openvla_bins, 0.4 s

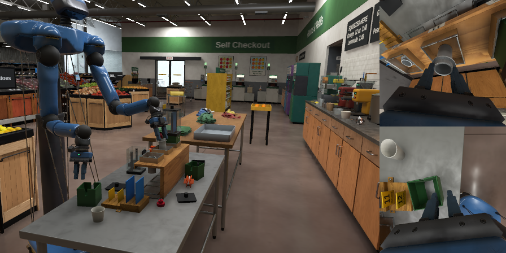R -543 248 1405, -4 99 -13, -100 -3 3, 24. L -162 67 1686, 26 95 -19, 75 -7 66, 42. Base. Camera 634, 3 -98 -18

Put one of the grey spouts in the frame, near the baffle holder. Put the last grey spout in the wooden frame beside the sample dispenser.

128 128 128 128 128 128 64 130 134 126 136 127 136 87 128 128 128
